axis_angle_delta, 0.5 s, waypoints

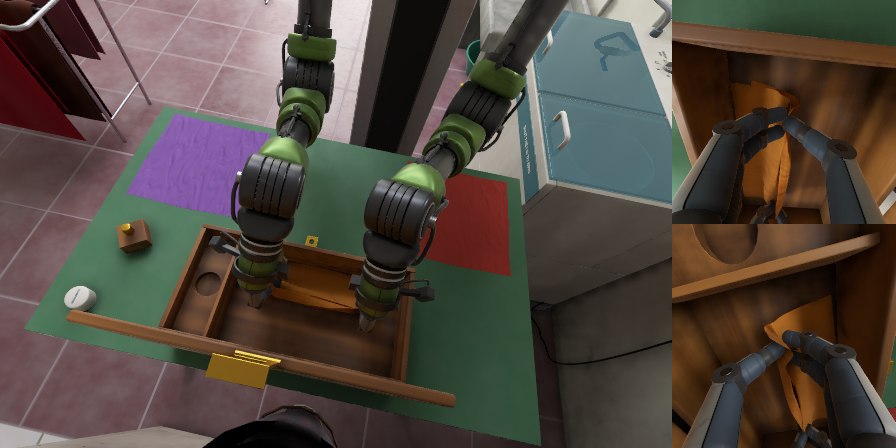R 666 -181 54, 0 0 -100, -99 12 0, 0, tips 0 -7 145, 12 7 145, -12 6 145. L 664 -2 56, 0 0 -100, 100 1 0, 0, tips 0 8 145, 12 -5 145, -12 -6 145. Base. Camera 833 -68 651, -48 -3 -88, -20 98 8

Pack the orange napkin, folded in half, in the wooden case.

right position: 4.9 0.1 -1.5; rotation: -0.12 -0.99 0.08 6.3; thumb: 0.0 0.1 0.0; index: 0.0 -0.2 -0.1; middle: 0.0 -0.2 -0.1
left position: 4.8 0.0 -1.6; rotation: 0.02 -1.00 0.00 6.0; thumb: 0.0 -0.2 -0.1; index: 0.0 0.1 0.0; middle: 0.0 0.2 -0.1
base: 0.0 0.0 0.0
